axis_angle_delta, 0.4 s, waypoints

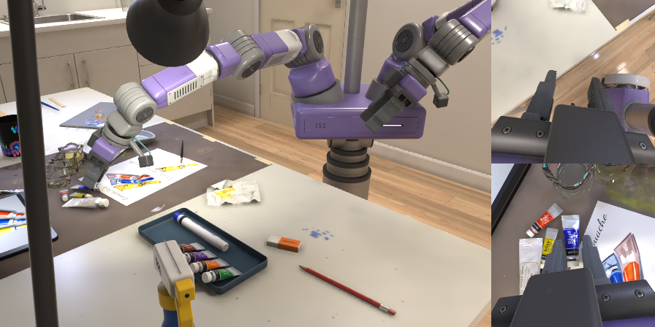R 492 -681 29, -7 -56 -82, -99 15 -2, 26. L 470 -53 160, 0 -67 -74, -100 0 0, 45. Camera 1417 -285 489, -91 -4 -41, -4 100 -2

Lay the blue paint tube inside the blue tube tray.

right position: 0.2 -0.1 -1.0; rotation: 0.66 0.67 -0.35 0.2
left position: 0.0 0.0 0.0; rotation: -0.17 -0.52 0.83 0.2
